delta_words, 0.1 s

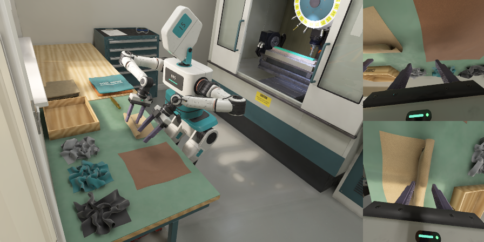R -236 796 1297, -32 93 -17, -83 -36 -42, 57. L -142 748 1083, -64 73 -22, 45 13 -88, 80. Base. Camera 837, 4 51 86, 100 -8 0

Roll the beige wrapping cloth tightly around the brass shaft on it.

R left 1 down 10 tipaway 1 tipright 1 L right 0 B500500500
